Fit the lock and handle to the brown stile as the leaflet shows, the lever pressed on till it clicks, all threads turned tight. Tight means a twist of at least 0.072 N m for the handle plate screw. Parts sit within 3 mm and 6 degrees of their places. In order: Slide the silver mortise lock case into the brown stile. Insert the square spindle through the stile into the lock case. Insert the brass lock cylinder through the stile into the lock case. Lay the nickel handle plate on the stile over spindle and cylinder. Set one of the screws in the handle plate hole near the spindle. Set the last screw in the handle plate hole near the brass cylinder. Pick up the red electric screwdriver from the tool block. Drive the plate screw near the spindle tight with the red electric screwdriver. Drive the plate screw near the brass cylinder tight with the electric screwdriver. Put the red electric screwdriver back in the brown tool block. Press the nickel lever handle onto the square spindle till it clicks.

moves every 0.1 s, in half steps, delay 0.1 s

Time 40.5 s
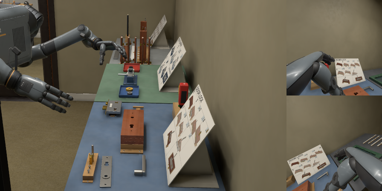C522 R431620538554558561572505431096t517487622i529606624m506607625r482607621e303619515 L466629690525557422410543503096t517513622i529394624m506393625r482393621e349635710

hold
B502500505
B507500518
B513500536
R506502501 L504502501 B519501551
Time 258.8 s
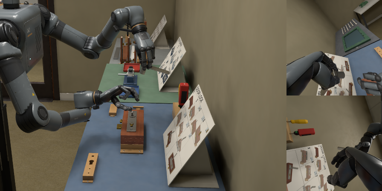C522 R497660613581545461558430541034t517521623i526572625m506572625r487540567e408641540 L504617623518598501470505595014t517469623i525440625m506439624r487458557e437620698

R527524505504478527500 L476564582505524482500
R527526505504478527500 L473572572506520485500
R529526505505478528500 L474580561506518485500
R529526505504480527500 L476586548505516487500e426534535
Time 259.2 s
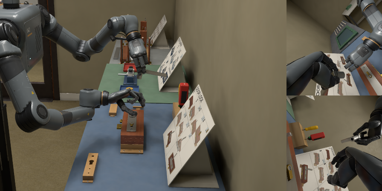C522 R503667615575562476565442549034t517521623i526572625m506572625r487540567e410638536 L499633639531595500486504599014t517469623i525440625m506439624r487458557e421628711

R530526503504480527500 L476594539506514489500e429532525
R531526506505478528500 L477596533505512491500
R530526507505478528500 L479596530505512491500
R529528505504480527500 L482594529505510491500
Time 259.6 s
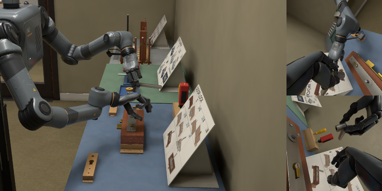C522 R508672616564576488567452557034t517521623i526572625m506572625r487540567e415633533 L495651646538593500495502600014t517469623i525440625m506439624r487458557e406634716

R529528505504480527500 L484588525504508493500
R530526507504480527500 L487568516503506495500
R531526506503478529500 L494550506
R532528504504480530500 L499526502
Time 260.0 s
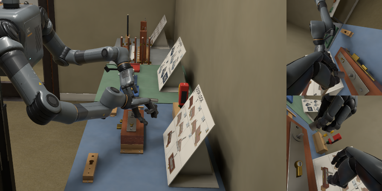C522 R515680619546589500565466568034t517521623i526572625m506572625r487540567e425625533 L492669651542591500501500600014t517469623i525440625m506439624r487458557e399636718

R529524502505482525500
R515512501501490514500
R504502500 L498498499
R498498499502500501500
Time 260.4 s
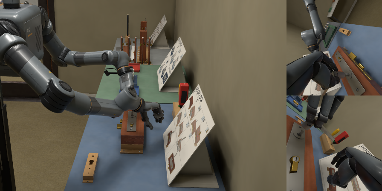C522 R519683619535594505563472572034t517521623i526572625m506572625r487540567e433617534 L492671651542591500501500600014t517469623i525440625m506439624r487458557e399636718

Lt506466485i498520492r500499499
hold
hold
L501508498501500494500
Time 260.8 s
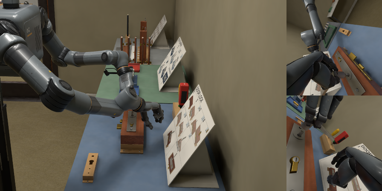C522 R519683619535593506563472572034t517521623i526572625m506572625r487540567e433618534 L492671651542591500501500600014t517469623i525439625m506439624r486457556e399636718

L497514496503500490500
L496514495505500491500
L497512496504500493500
L499510497
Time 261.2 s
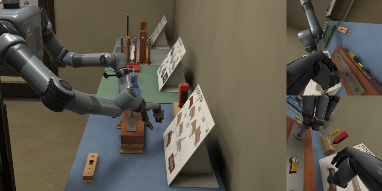C522 R519683619535593506563472572034t517521623i526572625m506572625r487540567e433618534 L492674650548588502500497600014t517469623i525439625m506439624r486457556e396637717

L500508500
L500508500
L500508500
hold
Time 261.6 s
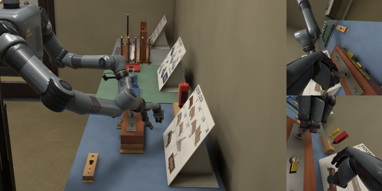C522 R519683619535594506563472572034t517521623i526572625m506572625r487540567e433618534 L492675650548588502500497600014t517469623i525439625m506439624r486457556e396638717

hold
hold
L500508500501502498500
L497516501503502499500e497506494
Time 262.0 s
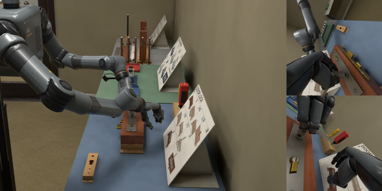C522 R519683619535594506563472572034t517521623i526572625m506572625r487540567e433618534 L492676650548588502501497600014t517469623i525439625m506439624r486457556e396638717

L497516501
L499512502
L500512504
L500514504500498500500
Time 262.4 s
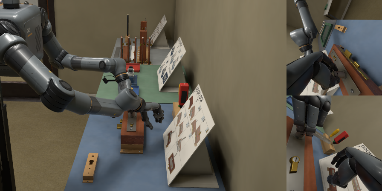C522 R519683619535593506563472572034t517521623i526572625m506572625r487540567e433618534 L492679650549587503501496600014t517469623i525439625m506439624r486457556e395638716

L499518506
L499522506502498501500
L500522509
hold
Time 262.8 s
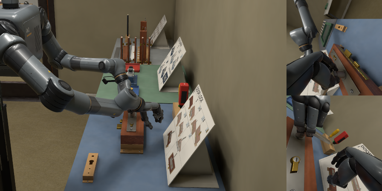C522 R519683619535593506563471572034t517521623i526572625m506572625r487540567e432618534 L492679650550587503500496600014t517469623i525439625m506439624r486457556e395639716

Lt504466485i498520492
hold
hold
L501512507503500504500
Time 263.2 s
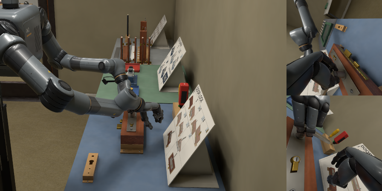C522 R519683619535593506563471572034t517521623i526572625m506572625r487540567e432618534 L492679650550587503500497600014t516469623i525439625m506439624r486457556e395639716

L500504504503502504500
L499498502
L500492500502502501500
L498492499
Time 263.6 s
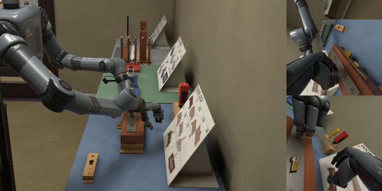C522 R519683619535594506563472572034t517521623i526572625m506572625r487540567e433618534 L492679650548588503501496600014t517469623i525439625m506439624r486457556e395638716

hold
hold
R498500499 L498496499t502482494i499510496m500508496
R496498498t500498500i500502500m500502500 L496494498t500499500i500501500m500501500
R492492489 L488478498t500501500i500499500m500499500
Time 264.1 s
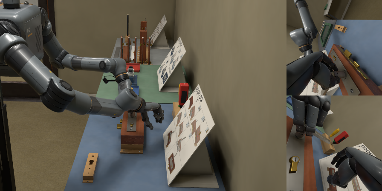C522 R519683619535594506563472572035t517521623i526572625m506572625r487540567e433618534 L492679650548588503501496600015t517470624i525439625m506439625r486457556e396638716

R489486478i500502500m500503500 L477458501500502500500
R487484474t500497500i500503500m500503500 L467450514i500499500m500499500
R487482474 L466452529m500499500
R487484474t500496500i500504500m500503500 L468456546t500505500i501493500m500494500r500502504e467482532
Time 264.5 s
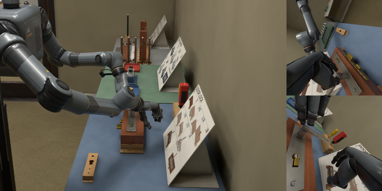C522 R517679614535593506563471572041t517518623i526576625m506576625r487540567e431615528 L486668653549587503502496600017t517471624i525437625m506438625r486457556e392636721

R488484475t500498500i500502500 L470460554t500502500i500497499m500496500r500503506
R490484476t500496500i500504500m500504500e495476475 L474464552t500507500i501493499m500492500r500502507
R490484476 L478470545t500510500i501490499m500489500r500501506
L486484526t500515500i501485500m500484500r500500505
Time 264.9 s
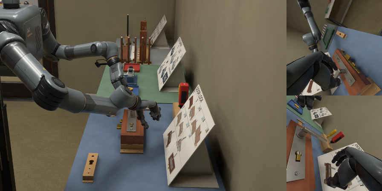C522 R514675608535593506563471572049t517514624i527580625m506580625r487540567e429611522 L480660665549587502502496600036t517479624i526427624m506427625r487460564e384630728

R497498496 Lt500514500i501485500m500485500
L502500501
hold
Lm500499500
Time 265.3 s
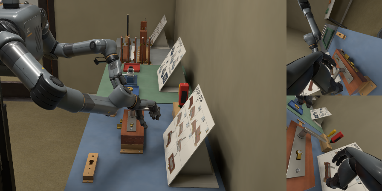C522 R514675608535593506563472572050t517514623i527580625m506580625r487540567e429610522 L480660665548588502502496600059t517491624i527415625m506415625r487460566e383630729

hold
hold
hold
hold
hold
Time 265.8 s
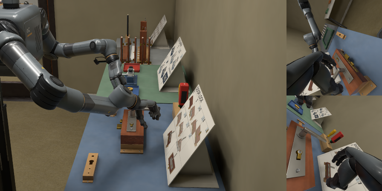C522 R514675608535593506563472572050t517514623i527580625m506580625r487540567e429610522 L480660665548588503502496600060t517491624i527415624m506415625r487460566e383630729

hold
hold
hold
hold
